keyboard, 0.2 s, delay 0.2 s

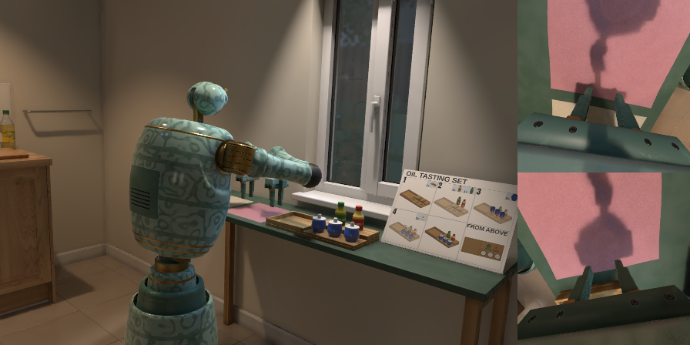R 93 475 1951, 0 100 0, 70 0 72, 41. L -38 472 2077, 1 100 1, -70 1 -71, 40. Base. Camera 1314, 1 17 99, 100 -3 0

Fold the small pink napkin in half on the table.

R> f19 L> a1 f20
